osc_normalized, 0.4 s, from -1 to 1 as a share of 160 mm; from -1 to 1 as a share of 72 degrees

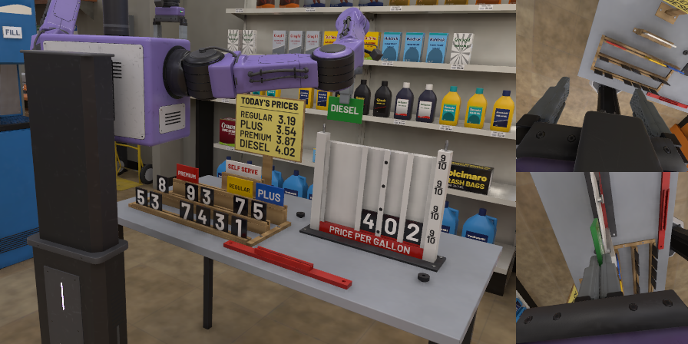R 466 -483 426, 1 0 -100, -98 18 -1, 5. L 530 180 564, 0 0 -100, 0 -100 0, 94. Base. Camera -872 -810 558, 88 39 -26, 42 -91 4

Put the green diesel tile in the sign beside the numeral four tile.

[-0.017, -0.034, -0.242, 0.000, 0.000, 0.000, 0.88, 0.000, 0.000, 0.000, 0.000, 0.000, 0.000, -1.00, 0.000, 0.000, 0.000]
